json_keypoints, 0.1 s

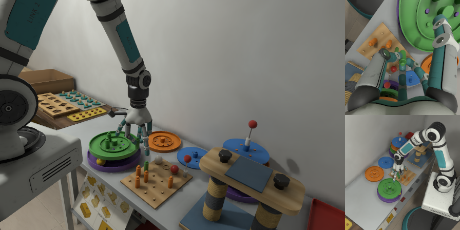R 455 -97 143, 0 -1 -100, 94 -33 0, 11, tips 0 -14 145, 93 -30 144, 9 11 145, -8 11 146, -90 -29 145. Base. Camera -172 -459 583, 86 31 -40, 37 -92 9
{"arm": {"points": [454.9, -96.2, 262.8, 440.0, -92.1, 142.7, 469.7, -102.6, 142.8], "thumb": [0.0, -13.5, 144.7], "index": [92.7, -30.0, 143.6], "middle": [8.5, 11.3, 145.1], "ring": [-7.7, 11.1, 145.5], "little": [-89.8, -29.3, 144.7]}, "base": [0.0, 0.0, 0.000]}

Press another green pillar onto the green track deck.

{"arm": {"points": [464.9, -44.1, 262.0, 455.6, -40.7, 142.0, 474.5, -47.1, 142.0], "thumb": [0.0, 9.4, 127.8], "index": [89.7, -29.0, 144.6], "middle": [-5.3, -6.8, 130.1], "ring": [5.8, -8.4, 129.6], "little": [-89.5, -29.1, 144.9]}}
